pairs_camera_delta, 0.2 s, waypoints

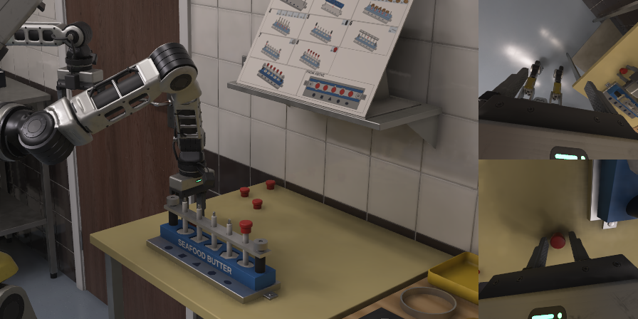R -116 147 1859, 0 94 33, -71 23 -66, 40. L -407 -116 1921, 0 95 32, 91 14 -40, 110. Base. Camera 757, 0 -95 -32

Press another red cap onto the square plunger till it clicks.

R: position x=+0 y=+0 z=+0 rotation rx=+0.1 ry=+0.0 rz=+0.0 grip=-40 | L: position x=+0 y=+0 z=+0
